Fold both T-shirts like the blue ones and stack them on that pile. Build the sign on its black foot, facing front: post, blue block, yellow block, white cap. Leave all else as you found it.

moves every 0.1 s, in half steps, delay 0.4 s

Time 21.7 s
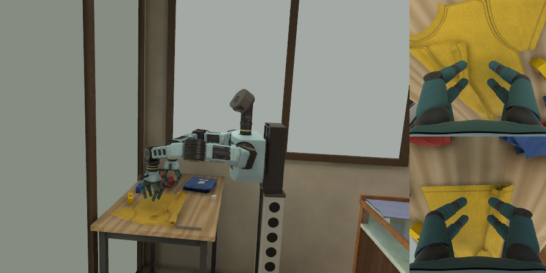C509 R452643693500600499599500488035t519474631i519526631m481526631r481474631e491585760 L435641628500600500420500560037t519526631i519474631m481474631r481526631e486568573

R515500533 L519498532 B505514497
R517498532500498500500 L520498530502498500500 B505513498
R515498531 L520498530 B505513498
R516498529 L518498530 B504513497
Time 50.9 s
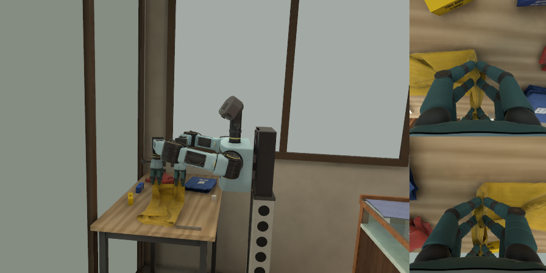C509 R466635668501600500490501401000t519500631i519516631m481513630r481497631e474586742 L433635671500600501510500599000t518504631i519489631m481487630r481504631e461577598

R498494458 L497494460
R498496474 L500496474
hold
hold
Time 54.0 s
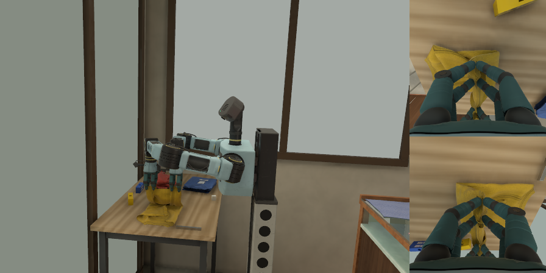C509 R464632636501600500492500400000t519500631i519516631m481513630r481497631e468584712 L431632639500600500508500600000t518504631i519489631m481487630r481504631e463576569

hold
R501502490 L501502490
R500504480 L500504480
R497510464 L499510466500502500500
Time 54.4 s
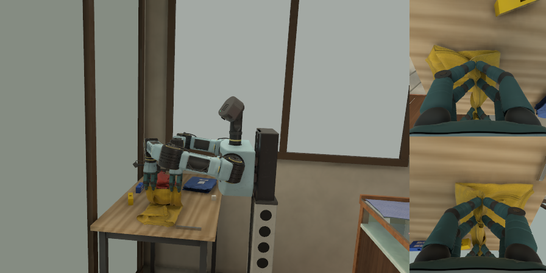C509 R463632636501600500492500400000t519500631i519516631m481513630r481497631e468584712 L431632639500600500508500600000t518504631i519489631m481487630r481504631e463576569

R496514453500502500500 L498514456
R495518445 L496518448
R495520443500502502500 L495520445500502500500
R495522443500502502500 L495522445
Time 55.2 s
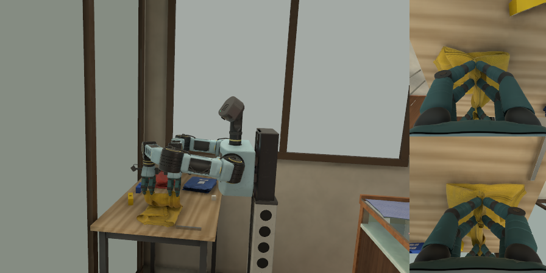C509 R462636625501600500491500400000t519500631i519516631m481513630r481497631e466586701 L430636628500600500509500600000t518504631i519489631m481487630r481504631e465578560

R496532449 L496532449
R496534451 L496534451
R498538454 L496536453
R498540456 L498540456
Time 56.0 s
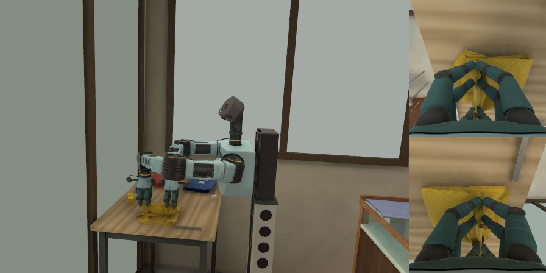C509 R460646609500600500490500401000t519500631i519516631m481513630r481497631e468591686 L428646613500600500510500600000t518504631i519489631m481487630r481504631e469583549

R499526484 L501528484
R501516490 L501516490
hold
R502504500
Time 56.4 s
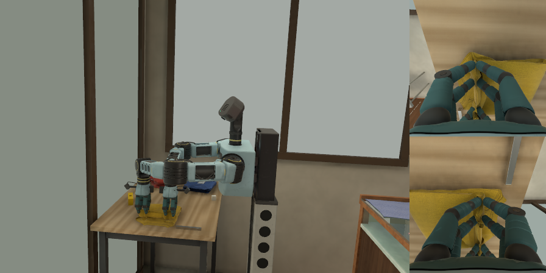C509 R460653604500600500490500401000t519500631i519516631m481513630r481497631e469593680 L427653607500600500510500600000t518504631i519489631m481487630r481504631e471585546

L502500500
R502500502
hold
hold
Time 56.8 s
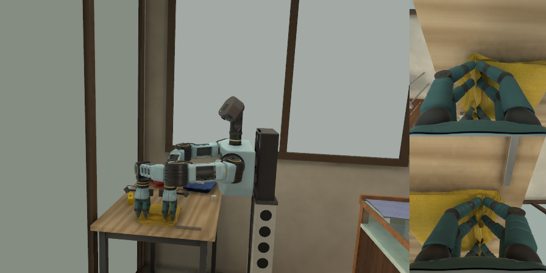C509 R460655602500600500490500401000t519500631i519516631m481513630r481497631e470594678 L427655606500600500510500600000t518504631i519489631m481487630r481504631e471586545

hold
R502500500t500524483i500463477m500466479r500534473 L502500500t500474483i500538474m500533479r500466473
R502500496t500513490i500472486m500475487r500523483 L502500496t500484489i500528483m500524486r500477483
R501500494t500492498i500492496m500495497r500499496 L501500494t500504497i500505496m500505497r500501496
R501500494t500480500i500508500m500510501r500481500 L501500492t500515499i500488500m500490501r500519500
R501500494t500476501i500512501m500514502r500478500 L501500494t500521501i500484501m500486502r500521501
R501500494t500480501i500514502m500515502r500479501 L501500494t500519501i500483501m500484502r500520501
R501500494500500500500t500492500i500507501m500507501r500490500 L501500494t500509500i500492500m500492501r500509500
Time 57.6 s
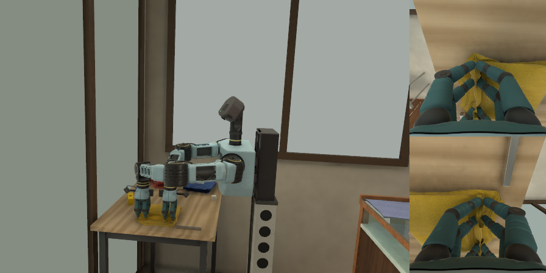C509 R460655602500600500490500401000t519498631i519515630m481513630r481496631e470594678 L427655605500600500510500600000t518505631i519490631m481488630r481505631e472587544

R503500492t500499500r500497500 L501500492t500501500i500497500m500498500
R503500492t500501500i500499500m500499500r500501500 Lr500499500
R501500492t500504499i500493499m500493499r500507499 L501498492i500504499m500504499r500496499
R501498492500500500500t500507498i500488497m500488497r500512497 L501498490t500495499i500510498m500510498r500490498
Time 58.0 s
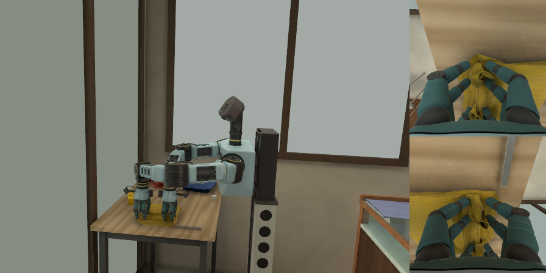C509 R459655601500600500490500401034t519474631i519524631m481525631r481475631e470594677 L427655604500600500510500600034t518526631i519476631m481475631r481525631e472587544

R501498488i500490498r500510498 L501498486t500493498i500512497m500512497r500488497
R500498482t500503500i500495499m500495499r500505499 L500498482t500495499i500508499m500508499r500492499
R500496478i500500501m500500501r500501501 L500496478i500503500m500503500r500497500
R500490480r500499501 L500490480i500500501m500500501r500501501
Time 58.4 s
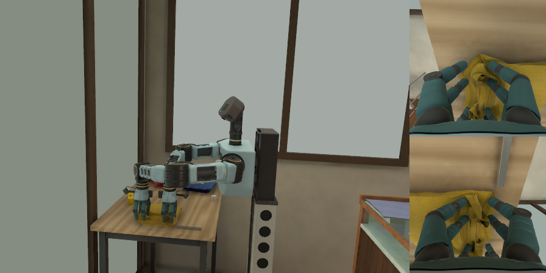C509 R459655599500600500490500401029t519476630i519522630m481522631r481477630e471594675 L427655603500600500510500600033t518525631i519476630m481476631r481524630e473587543

R501482484t500500501i500502501m500502501r500498501 L501482484i500498501m500499501
R501476490 L501476490t500500501i500498501m500498501r500502501
R501474494 L501474494i500498501r500502501
R500476498m500501501r500499501 L500476498m500498501e504486496
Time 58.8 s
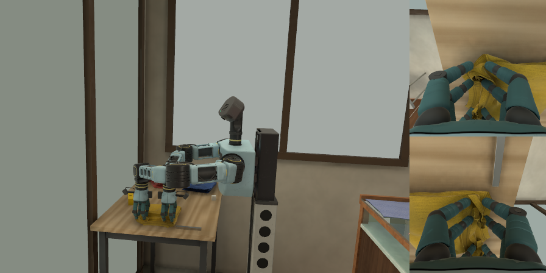C509 R459655597500600500490500401019t519481630i519516629m481516629r481484629e472595671 L427655600500600500510500600018t518519630i519485629m481485629r481515629e474587541

R500482500t500495500i500508501m500508501r500493501 L502482500t500505500i500492501m500492501r500508501
R502488502r500493501 L502488502t500506500i500492501m500492501r500508501
Ri500507501 L502492502
Rt500498500
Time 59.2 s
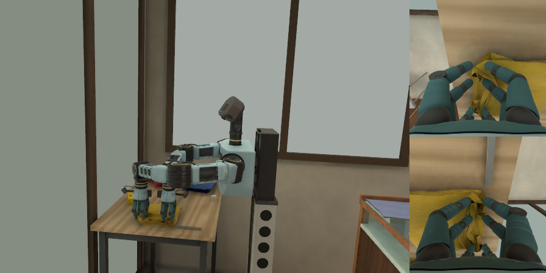C509 R459652595500600500490500401020t519480631i519517630m481517630r481482630e473593670 L427652598500600500510500600020t518519631i519483630m481483630r481517630e475585540

hold
Li500499500
hold
hold
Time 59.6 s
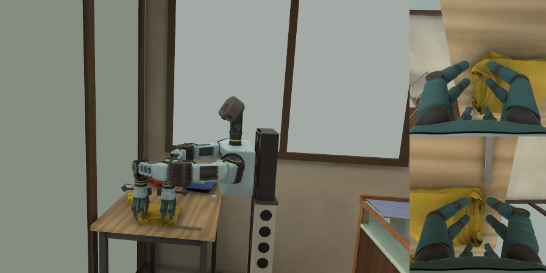C509 R459650595500600500490500401032t519476631i519524631m481524631r481476631e473592670 L426650598500600500510500600032t518525631i519476631m481476631r481524631e475584540

R499498506500502500500 L501498506500502502500 B500500503
R497498510 L499498514500504502500 B500499507
R493498515500506500500 L494498522500506500500 B500498512
R490498521500508500500 L491498529500508500500 B500498516
R488500525500510500500 L489498535500510500500 B500498519
R488500527500510500500 L487500539500510500500 B500497520
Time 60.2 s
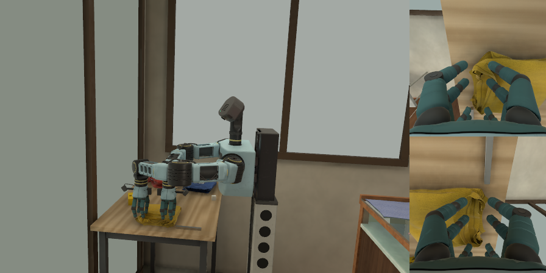C509 R459650594500600500490500400033t519475631i519525631m481525631r481476631e473592670 L427650597500600500510500600034t518525631i519475631m481475631r481525631e476584540

R486500527500510500500 L487498539502510500500 B500497519
R488498527500510500500 L489498539500510500500 B500498517
R488498523500508500500 L489498533500508502500 B500498514
R492498517500506500500 L494500524500506502500 B500498511
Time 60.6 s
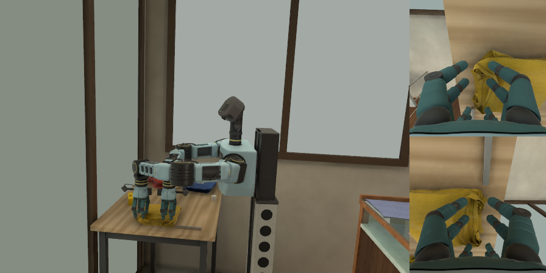C509 R459650594500600500491500400033t519475631i519525631m481525631r481476631e470593670 L427650596500600500509500600034t518525631i519475631m481475631r481525631e478584541

L497500516
L499498510500502500500
hold
hold
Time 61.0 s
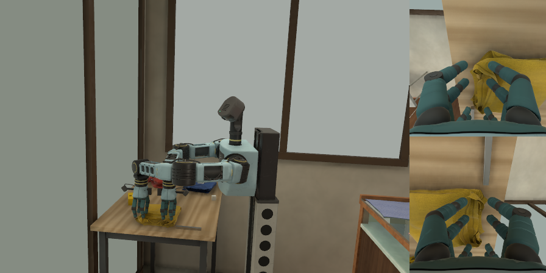C509 R459650594500600500491500400033t519475631i519525631m481525631r481476631e467593670 L427650597500600500509500600034t518525631i519475631m481475631r481525631e479584543

hold
R502502504500494500500t500498500i500502500m500502500r500497500 L504500502500504500500t500502500i500498500m500497500r500502500
R500504504502486500500 L506504504502508500500
R499508506504478500500i500502500m500502500r500498500 L508508505504512498500m500498500r500502500
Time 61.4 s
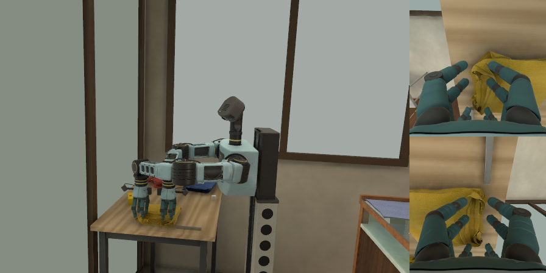C509 R459650595500600500490500400033t519475631i519525631m481525631r481476631e466593671 L426650598500600500510500599034t518525631i519475631m481475631r481525631e479585543

R497510506506470501500 L507510507506516499500
R497512506506466501500 L509512507506518499500
R497512506506464503500 L509512507506520499500
R497512508506464503500 L509512507506520499500
R499512508506466503500 L507510507506518499500
